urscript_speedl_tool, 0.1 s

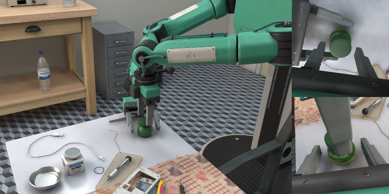R 9 540 838, 20 36 -91, -98 0 -22, 76. L 9 496 835, 0 100 -1, 40 -1 -92, 56. Camera 564, 1 45 89, 100 -2 0

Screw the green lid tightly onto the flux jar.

speedl(in_tool([0.016, 0.000, -0.122, 0.00, 0.00, 0.00]), a=5) # right
rq_move(79) # right
speedl(in_tool([-0.001, 0.000, -0.145, 0.00, 0.00, 0.00]), a=5) # left
rq_move(125) # left
